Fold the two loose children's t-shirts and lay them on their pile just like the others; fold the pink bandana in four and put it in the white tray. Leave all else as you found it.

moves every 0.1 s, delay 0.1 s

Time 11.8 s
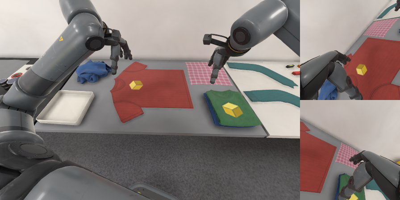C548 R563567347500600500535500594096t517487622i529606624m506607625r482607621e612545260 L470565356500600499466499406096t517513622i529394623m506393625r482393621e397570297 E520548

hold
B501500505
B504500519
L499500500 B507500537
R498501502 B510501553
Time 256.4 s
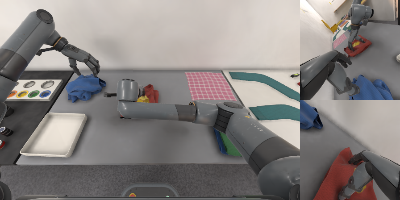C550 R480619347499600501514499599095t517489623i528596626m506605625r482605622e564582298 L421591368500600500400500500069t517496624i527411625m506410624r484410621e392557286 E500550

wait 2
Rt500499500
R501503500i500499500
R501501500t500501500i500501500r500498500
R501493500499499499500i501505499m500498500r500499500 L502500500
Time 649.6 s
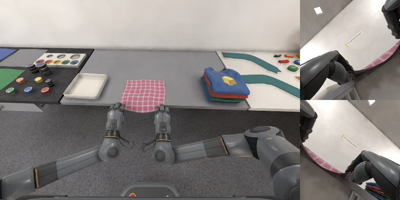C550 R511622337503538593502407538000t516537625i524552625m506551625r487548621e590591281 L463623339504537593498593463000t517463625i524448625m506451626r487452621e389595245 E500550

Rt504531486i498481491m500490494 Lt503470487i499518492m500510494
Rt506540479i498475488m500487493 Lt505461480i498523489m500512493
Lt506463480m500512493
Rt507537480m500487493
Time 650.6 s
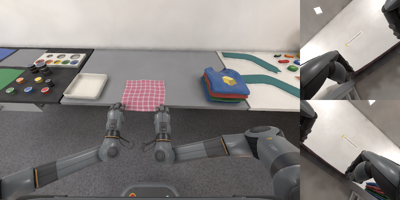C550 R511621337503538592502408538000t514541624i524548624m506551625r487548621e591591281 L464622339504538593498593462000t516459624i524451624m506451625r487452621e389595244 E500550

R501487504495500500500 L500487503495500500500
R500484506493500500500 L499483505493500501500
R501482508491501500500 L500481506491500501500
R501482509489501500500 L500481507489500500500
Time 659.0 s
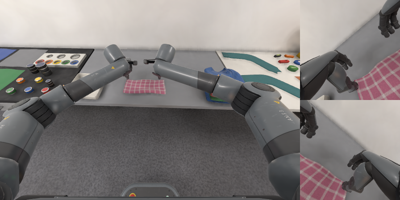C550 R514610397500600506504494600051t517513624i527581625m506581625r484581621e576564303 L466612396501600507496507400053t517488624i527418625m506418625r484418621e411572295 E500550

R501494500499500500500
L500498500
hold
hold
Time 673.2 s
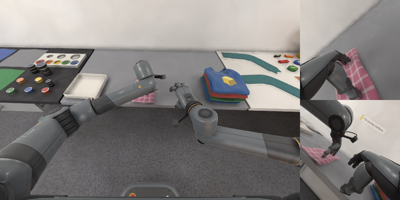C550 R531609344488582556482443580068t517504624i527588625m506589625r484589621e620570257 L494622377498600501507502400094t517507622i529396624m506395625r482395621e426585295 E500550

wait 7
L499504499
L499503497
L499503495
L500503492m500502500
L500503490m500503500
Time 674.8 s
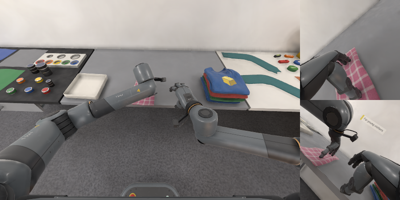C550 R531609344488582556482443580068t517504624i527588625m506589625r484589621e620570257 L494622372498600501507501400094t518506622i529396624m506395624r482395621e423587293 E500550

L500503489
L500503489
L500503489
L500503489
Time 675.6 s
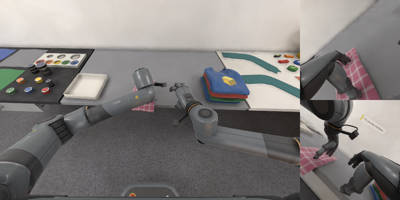C550 R531609344488582556482443580068t517504624i527588625m506589625r484589621e620570257 L494622364498600501507501400094t518506622i529396624m506395624r482395621e421589290 E500550

hold
hold
hold
hold
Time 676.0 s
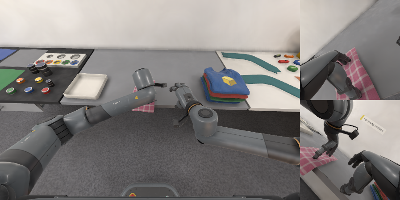C550 R531609344488582556482443580068t517504624i527588625m506589625r484589621e620570257 L494622363498600501507501400094t517506622i529396624m506395624r482395621e421589290 E500550

Lm500503501
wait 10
Lt501500500
hold
hold
hold
hold
hold
hold
hold
hold
hold
Lt500500501
hold
hold
hold
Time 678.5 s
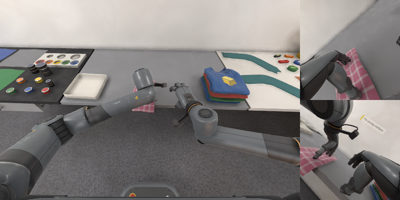C550 R531609344488582556482443580068t517504624i527588625m506589625r484589621e620570257 L494622363498600501507502400094t518506623i529396624m506395625r482395621e421589290 E500550

hold
hold
Lt500500499m500502500
hold
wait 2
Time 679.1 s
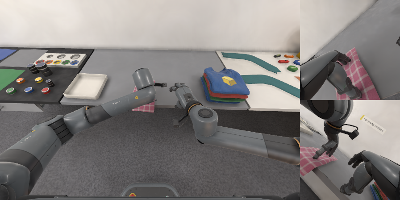C550 R531609344488582556482443580068t517504624i527588625m506589625r484589621e620570257 L494622363498600501507501400094t518506622i529396624m506395624r482395621e421589290 E500550

hold
Lm500502501
Lt499499501
hold
L499503500
Lm500501500
hold
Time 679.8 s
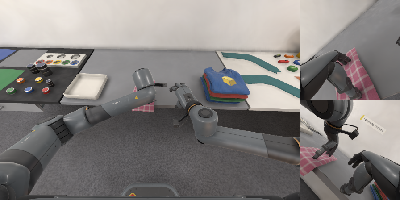C550 R531609344488582556482443580068t517504624i527588625m506589625r484589621e620570257 L494622363498600501508501400094t517506623i529396624m506395625r482395621e421589290 E500550

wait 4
Lt500500499m500501501
L499501500t500499500m500502501r500501500
L499498500
L499493500500500499500t500500501i500502501m500505500r500503500
R500500500501500500500 L499487499502501498500t500502501m500503500
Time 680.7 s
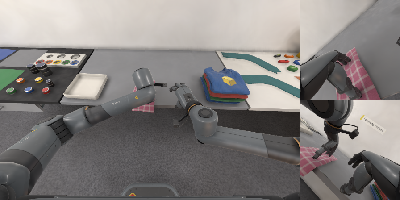C550 R531609344488582556482443580068t517504624i527588625m506589625r484589621e620570257 L494621363498600501507501400093t517506623i529396624m506396625r482396621e421589290 E500550

R500500499502500501500 L498484497504503497500t500501501i500504501m500503500r500504500
R498501498503500502500 L494483493507505496500
R496502497503499503500 L491483489510506494500t500497500i500504500m500503500r500504500
R495502496503499503500 L489487485511507493500t500493502i500502501m500501500
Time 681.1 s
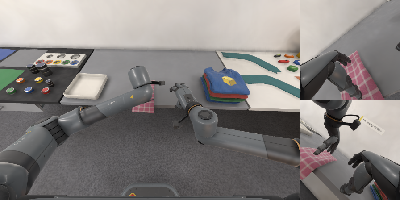C550 R530609344487580558483441579068t517504624i527588625m506589625r484589621e620571256 L493615362503600507503507400090t517507624i528400625m506400625r483400621e416589287 E500550

R495503496503500503500 L489492483512507494500t499500500i500499500
R495504496503501505500 L489497483513505494500t500498500i500501500r500502500
R494505495504501507500 L490501482513503494500t500489502i500508501m500503500r500503500e475506469
R492506494504501508500 L490502480513502494500t500499499i500498498m500503499e477506467
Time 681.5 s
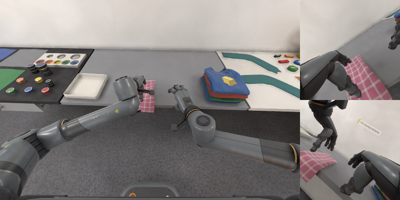C550 R528610342482577562486436576068t517504624i527588625m506589625r484589621e619575254 L488611356514596524496525403085t517504624i528403626m506401625r483402621e404592276 E500550

R491506493503501508500 L490502479513502494500t500500499i500496498m500504500r500503500e480507464
R489506492503501508500 L490504478513502494500i501493497m500503500e482507461
R488507491503501508500 L491504479513502494500t500500499i500500498m500504500r500503500
R488508491504501508500 L493505481513502494500t500498500i500497499m500501500r500501500
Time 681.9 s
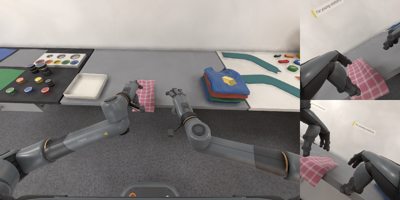C550 R524612340474571566495431572068t517504624i527588625m506589625r484589621e617582252 L484611347523588542496544410078t517501624i528407627m506405625r483406621e395594260 E500550

R486508492504501507500 L494506482514503495500t500489501i500500499m500503500r500501500
R483509493506499505500 L495508484514503495500t500498500i500495499r500502500
R480510493508498503500t500501500e487516503 L496511486513503494500t500499500i500503499m500503500r500503500
R478510492508497502500t500506500i500498500m500498500e486516506 L497514487513504494500t500501500i500498500m500501500e505509464
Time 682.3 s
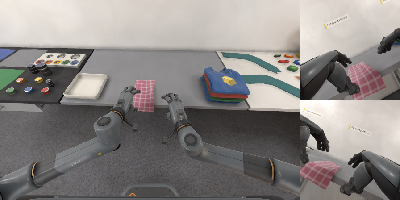C550 R517616336468563571503426567068t517504624i527588625m506589625r484589621e612590250 L482613340532575558497562422071t517494625i528405626m506408625r483407621e391598243 E500550

R476511493508497501500t499500500i500501500m500499500r500499500e484517506 L497517488514504495500t500490500i500504501m500503500e506508468
R475512495508498501500t500506500i500497500m500498500e481517506 L498521491513504496500t500499499i500500499m500502500r500502500e505506478
R477512497508498501500t500498500i500500499m500501500 L499522494512504497500i499507499e501500494
R481511498506498501500 L500520496511503498500t500502499i500498499m500501499
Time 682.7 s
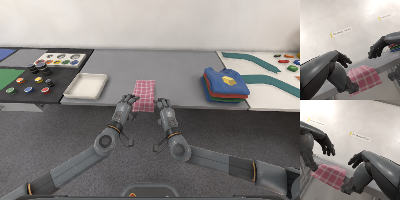C550 R507620334464553577503418557064t517507624i527588625m506588625r484588621e605598252 L481619335540559570498577436065t517491624i528407626m506411625r484410621e394601230 E500550

R486509499505499500500i500501500m500501500 L501515498510502498500t500492500i500500501m500503499
R490507499504500500500 L501511499507501499500t500501500i500502499m500501500
R494505499502500500500 L501507499504501499500i500502499m500499500
L501503499t500505500
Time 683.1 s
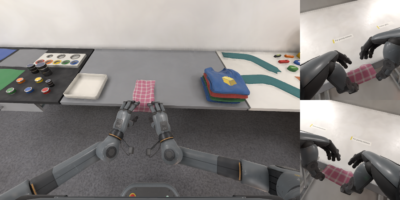C550 R500624333463546581502414550066t517506624i527588625m506588625r484588621e598602254 L481626334543548576498585448062t517490624i528408626m506413624r484411621e393600233 E500550

L501501500501500500500i500502500m500499500
R500500500 L501500500
hold
hold
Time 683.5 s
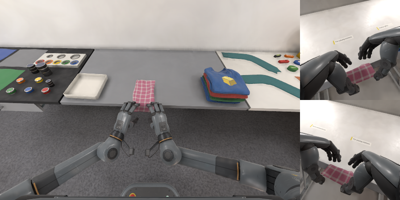C550 R500625333463546581502413550066t517506624i527588625m506588625r484588621e598603254 L482627334544546577498586449066t517494624i527412625m506412624r484411621e393600234 E500550

R500502502501500500500t500499500i500501500m500501500r500501500 L499501502501500500500t500501500i500499500m500499500
R499504503502500500500t500497500i500503500m500503500r500503500 L499503504502500500500t500503500i500497500m500497500r500498500
R499505505503500500500 L498505506503500500500
R499506508504500500500t500497500i500503500m500503500r500503500 L498506508504500500500t500503500r500497500
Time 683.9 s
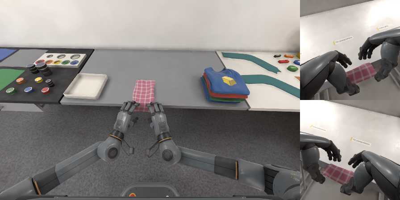C550 R499626334463544582502412548069t517504624i527589625m506590625r484590621e597603255 L481627335544544578498587451069t517496624i527410625m506410624r484410621e393601235 E500550

R499506510505500500500t500496500i500503500m500503500r500503500 L499506511505500500500t500503500i500497500m500497500r500497500
R499506513505500500500i500503500r500503500 L500505513506501500500t500503500
R500505515504500499500 L500504515504501500500r500498500
R500503516503500499500 L500503516502500500500i500499500
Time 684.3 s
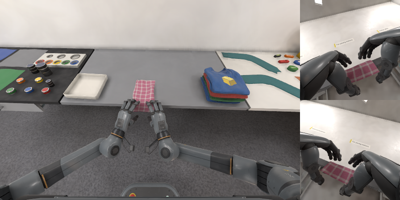C550 R499628339463538585502409542076t517500624i528593625m506593625r483593621e594604258 L481630340545538581498591458075t517499624i528407625m506407624r483407621e394601241 E500550

R501501516502500500500 L501502516502499500500
R501500515 L501500515502500500500
R501500514501500500500 L501499514
R501498513t500501500i500499500m500499500r500499500 L500498513r500501500
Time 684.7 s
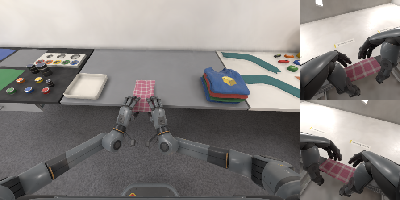C550 R500629346463536586502408539077t517500624i528593625m506593625r483594621e592603262 L481630347545536582498592461077t517500624i528407625m506407624r483407621e397602246 E500550

R500496509t500504500i500498500 L500496509t500499500i500501500m500501500
R500495504t500501500m500498500r500498500 L500495504t500497500i500502500m500502500r500502500
R500494501t500504500i500497500r501494500 L500494501t500495500
R500494500t500514500i499492500m500495499r501493500 L500494500t501487500i500506500m500504500r501506500
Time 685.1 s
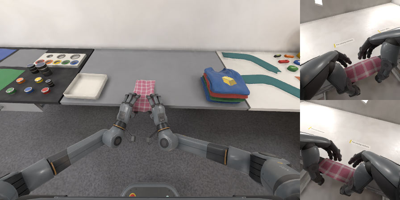C550 R500627349463535586502408539073t517502624i528592625m506592625r483592621e591603264 L481629350545536582498592461074t517499624i528408625m506408624r483408621e398602249 E500550

R500496497t500501500i500499500m500499500r500497500 L500496497t500499500i500500499m500501500r500503500
R500499494t500510500i500494500m500495500r500496500 L500499494t500491500i500506500m500504500r501506500
R500500492t500496500i500501500m500499501r500501500 L499500492t500503500i500501500m500502500r500501500
R500499490t500499500i500498500m500497500r500498500 L499500490t500499500i500504500m500503500r500503500
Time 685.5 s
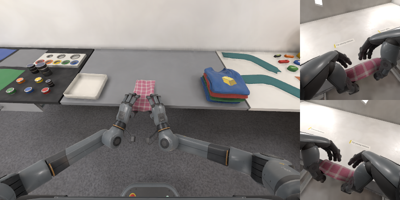C550 R500626348463535586502408539061t517510624i527586625m506588625r484586621e592603263 L481627349545536582498592461062t517491624i527412625m506411624r484413621e397602248 E500550

R500499490t500499500i500499500r500496500 L500499491t500499500m500501500r500504500
R500498492t500508500i500495500m500497500r501494500 L500498492t500491500i500505500m500502500r500505500e499502491
R500497493t500502500i500497500m500496500r500498500 L500497492t500498500i500503500m500505500r500502500e499501491
R500496493t500502499i500496500m500495500r500497500 L500496492t500493499i500506500m500504500r500504500
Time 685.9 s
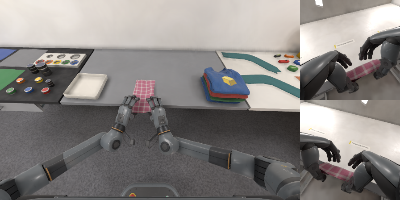C550 R500625344463535586502408539056t517512624i527583625m506586625r484582621e593603261 L481627345545536582498592461056t517487624i527416625m506413624r484417621e396602245 E500550

R499496493t500501500i500497500m500495500 L499495494t500500499i500502500m500502500r500502500
R499496494t500507499i500496499m500499499r500496500 L500496495t500497500i500505500m500505500r500504500
R500496496t500501500i500498500m500498500r500498500 L500496496r500503500
R500497497r500496500 L500497497t500498500i500504500m500505500r500503500
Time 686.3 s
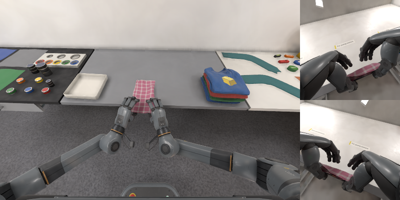C550 R499624341463535586502408539050t517514624i527580625m506581624r484580621e594603260 L481625342545536582498592461050t517485623i527420625m506417624r484420621e395601242 E500550

R500498498t501509499i500494500m500495500r500495500 L500497497t500498500i500501500m500501500r500504500
R500498499t500502500i500498500m500498500r500498500 Lt501488498i500506499m500503499r500505500
Rt500506500i500496500m500498500r500497500 Lt500498500i500501500m500501500r500502500
Rt499497500i500501500m500499500r500501500 L500500500t500491499i500506500m500504500r500504500
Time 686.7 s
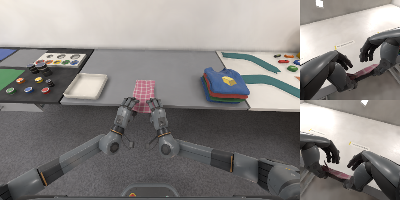C550 R499622340463535586502408539041t517519623i526576625m506578624r485576621e595603259 L481624341545536582498592461038t517478623i526425624m506422624r485425621e394601241 E500550

Lt499506501i500498501m500501501r500498500
Rr500502500
Rt500499500
Li500498500
